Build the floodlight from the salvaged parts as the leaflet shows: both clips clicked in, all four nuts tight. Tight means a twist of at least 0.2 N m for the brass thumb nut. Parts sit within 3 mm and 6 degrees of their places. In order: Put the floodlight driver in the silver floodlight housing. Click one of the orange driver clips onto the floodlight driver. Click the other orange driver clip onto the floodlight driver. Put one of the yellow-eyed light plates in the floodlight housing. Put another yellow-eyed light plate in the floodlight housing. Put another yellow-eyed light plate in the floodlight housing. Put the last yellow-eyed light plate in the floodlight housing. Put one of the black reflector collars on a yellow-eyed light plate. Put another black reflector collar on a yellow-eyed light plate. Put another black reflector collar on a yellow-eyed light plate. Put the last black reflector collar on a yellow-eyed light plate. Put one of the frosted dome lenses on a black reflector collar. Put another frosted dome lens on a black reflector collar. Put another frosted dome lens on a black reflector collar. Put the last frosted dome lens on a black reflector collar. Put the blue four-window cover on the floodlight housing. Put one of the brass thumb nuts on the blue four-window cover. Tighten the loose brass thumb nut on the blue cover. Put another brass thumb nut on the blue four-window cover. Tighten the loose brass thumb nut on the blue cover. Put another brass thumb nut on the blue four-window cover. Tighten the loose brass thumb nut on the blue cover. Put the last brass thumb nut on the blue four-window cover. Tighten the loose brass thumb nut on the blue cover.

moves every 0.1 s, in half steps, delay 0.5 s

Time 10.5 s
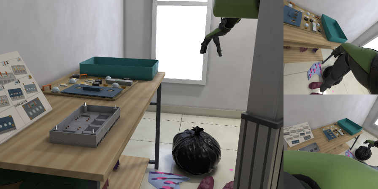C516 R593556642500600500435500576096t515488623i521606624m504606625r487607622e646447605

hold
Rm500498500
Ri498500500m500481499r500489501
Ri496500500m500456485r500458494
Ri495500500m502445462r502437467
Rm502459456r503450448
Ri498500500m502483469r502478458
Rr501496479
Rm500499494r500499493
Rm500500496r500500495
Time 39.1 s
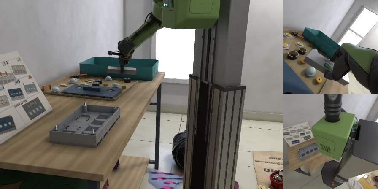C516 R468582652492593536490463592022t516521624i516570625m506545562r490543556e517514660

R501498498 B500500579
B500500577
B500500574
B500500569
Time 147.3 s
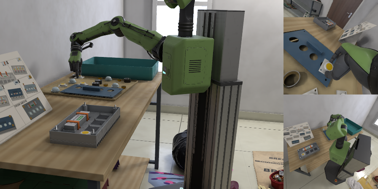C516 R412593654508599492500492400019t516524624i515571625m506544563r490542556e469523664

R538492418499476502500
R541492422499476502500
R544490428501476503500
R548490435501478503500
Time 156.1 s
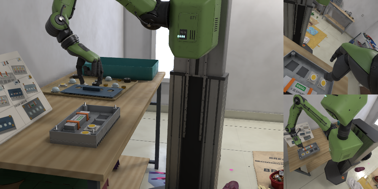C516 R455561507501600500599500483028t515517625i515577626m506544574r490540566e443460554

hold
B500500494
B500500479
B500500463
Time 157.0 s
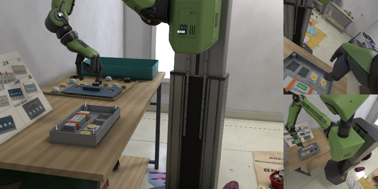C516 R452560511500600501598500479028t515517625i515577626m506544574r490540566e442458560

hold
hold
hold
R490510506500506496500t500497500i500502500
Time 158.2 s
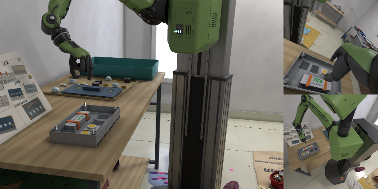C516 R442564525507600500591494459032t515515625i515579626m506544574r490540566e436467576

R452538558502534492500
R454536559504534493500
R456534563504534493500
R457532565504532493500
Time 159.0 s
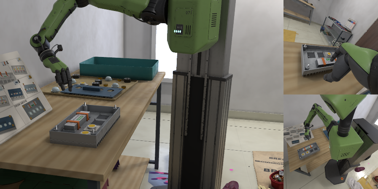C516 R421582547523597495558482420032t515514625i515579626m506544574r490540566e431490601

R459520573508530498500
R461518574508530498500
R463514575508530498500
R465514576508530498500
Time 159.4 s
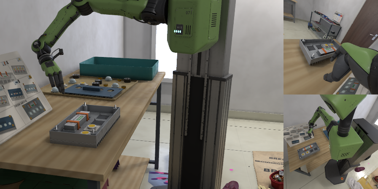C516 R412588562527596492536482408032t515514625i515579626m506544574r490540566e434498611

R466512577510532499500
R468510578510532499500
R469508577509532500500
R471508578509534500500
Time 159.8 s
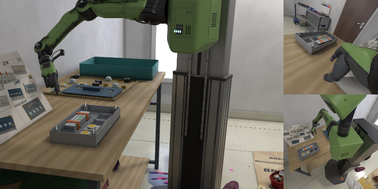C516 R403592578527596491513487402032t515514625i515579626m506544574r490540566e437504618

R473506579509534500500
R476504580509534500500
R476502580508534502500
R479502580508534502500
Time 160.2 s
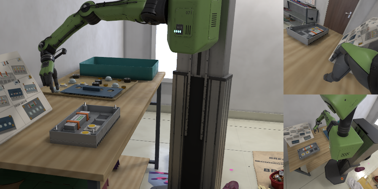C516 R396594595526596491489493401032t515514625i515579626m506544574r490540566e440508624

R480500581508534502500
R482498582508534502500
R485498581508534502500
R488498580510536503500
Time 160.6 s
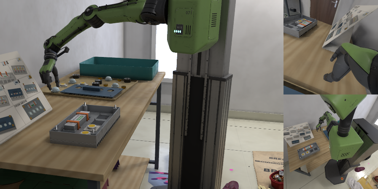C516 R390595612524597490465499407032t515514625i515579626m506544574r490540566e444513629

R488498580510536503500
R492498580510536503500
R495498579507536504500
R499502577507536504500
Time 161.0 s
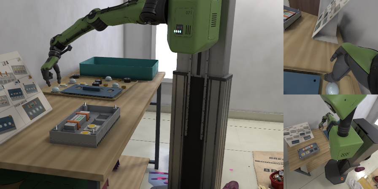C516 R386595630520597490442503419032t515514625i515579626m506544574r490540566e447516633

R500504573509534505500
R503508565506530506500
R504512555506528506500
R506514547504524505500
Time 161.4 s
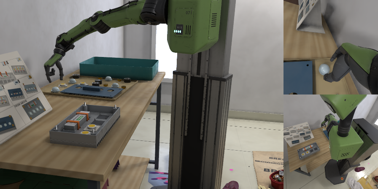C516 R383595647515598491422506438032t515514625i515579626m506544574r490540566e450519636

R506514538505518503500
R507514529503514502500
R504512521503510502500
R502506513502506501500
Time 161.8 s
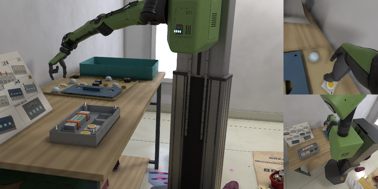C516 R383596662509599492409505459032t515514625i515579626m506544574r490540566e454523638

R501502503
hold
R500500500500500500500
hold
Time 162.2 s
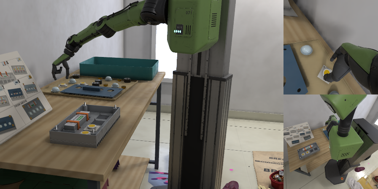C516 R384599670506600494404504472032t515514625i515579626m506544574r490540566e456525640

hold
R503514502501502503500
R504528505504504505500
R503532502504504505500
R501528498505504503500
R503522499
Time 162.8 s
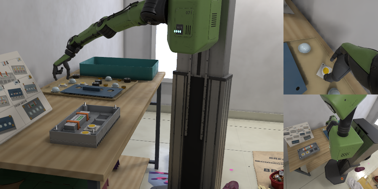C516 R385600671506600495404504473032t515514625i515579626m506544574r490540566e456525640

R502516501503502502500
R500512500503500504500
R501508498
R500504500
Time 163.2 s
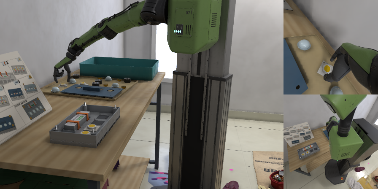C516 R385605672503600497403502476032t515514625i515579626m506544574r490540566e458527641

hold
hold
Rt500506500i500494500
hold
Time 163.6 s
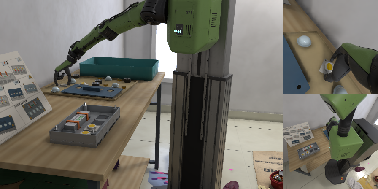C516 R385609672501600499403501477032t515514625i515579626m506544574r490540566e458528641

Rt500506500
Rt500501499i500497499
Rt500505499i501493499m500500499
Rt500507499i501491499m500500497r500501498
Ri501491499r500500497
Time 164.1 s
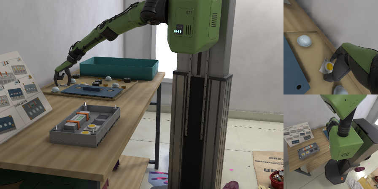C516 R385609672500600499403500477029t515517625i515578626m506544574r490540566e458528641

R500500500m500500497r500500497
R500498500t501507499i501491499m500500497r500500497
R502498501t501507499i501492499m500500497r500500497
R500496500t501508498i501491498m500500497r500500497
R500492500498500499500t500509498i501490498m500500497r500501497
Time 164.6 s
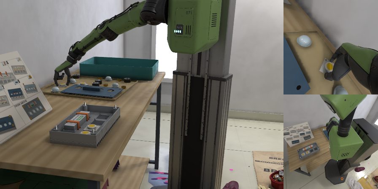C516 R385609672500600499403500477023t515521624i515574625m506544572r490541564e458528641

R501490498m500500497
Rm500500497r500501498
Rm500500497r500501498
hold
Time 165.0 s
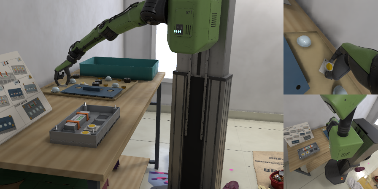C516 R385608672501600499403501477019t516523624i516571625m506544568r490540560e458528641

hold
R500496500
R500488500m500501499r500501499e500490500
R501476498e500476500
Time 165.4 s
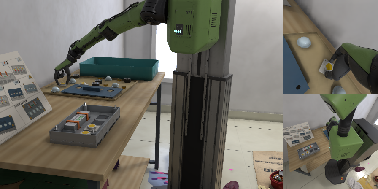C516 R385607672502600498403501477019t515523624i516571625m506544564r490542557e458527641

R503464499e500464500
R503454499e500458500
R501444498e498452499
R501440498e497450498
R503448499e498454499
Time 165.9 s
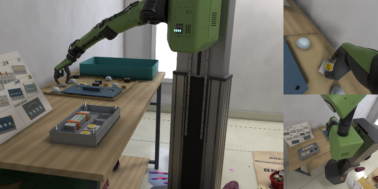C516 R385604672502600498403501477020t515523624i516571625m506545562r490543556e458525641

R504452497502500501500e500456500
R504454497e500456500
R502452497e500456500
R504454497e500456500
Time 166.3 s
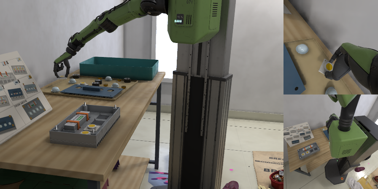C516 R385593672502600498403501476020t515523624i516571625m506545562r490543556e457515641

R503452499e500456500
R503452499e500456500
R502454497e500456500
R502454497e500456500
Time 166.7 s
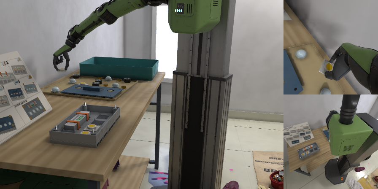C516 R385583672502600498403502476020t515523624i516571625m506545562r490543556e457505641

R503452499e500456500
R503454499e500456500
R504464497e502460501
R502478497e502472501
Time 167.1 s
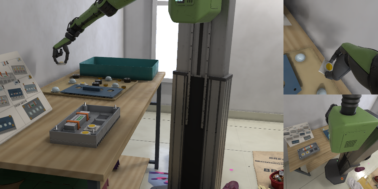C516 R385573672502600498403502476020t515523624i516571625m506545562r490543556e458495641

R501490498
hold
hold
hold
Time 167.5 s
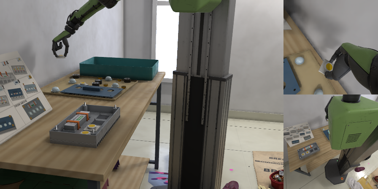C516 R385564672502600498403501476020t515523624i516571625m506545562r490543556e458485641

hold
R502510488501496498500
R505524471499492497500
R508536456500490496500
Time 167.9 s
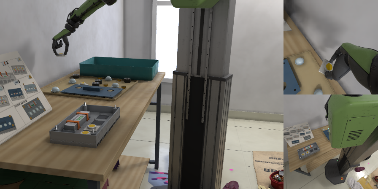C516 R385563672502600498403501476020t515523624i516571625m506545562r490543556e458484641

R511544447501488494500
R517548436503484495500
R521550429503482495500
R527550423503482495500
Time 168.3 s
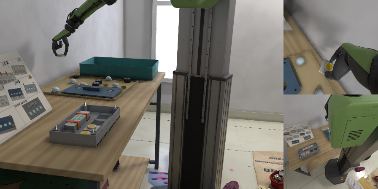C516 R386566669503600498404502474020t515523624i516571625m506545562r490543556e458483641

R529548422502484497500
R534544423500484496500
R538538423502484497500
R541534422502484497500
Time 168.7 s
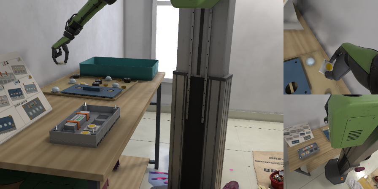C516 R389576656507600501407507463020t515523624i516571625m506545562r490543556e458482642

R544530421502486497500
R547526419502486497500
R549522420501486498500
R553516422501486498500
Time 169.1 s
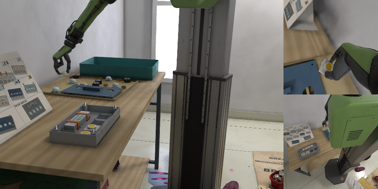C516 R397586639510599503413510452020t515523624i516571625m506545562r490543556e458481642

R556512424501486498500
R560508426503486499500
R561504426501488498500
R565498428500488500500
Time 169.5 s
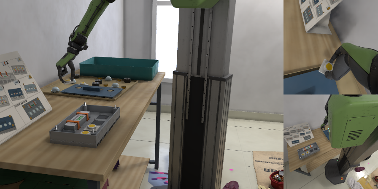C516 R407592622511599506418512443020t515523624i516571625m506545562r490543556e458481643

R567494429500488500500
R566490434500488500500
R562486441498490499500
R556484449498490499500
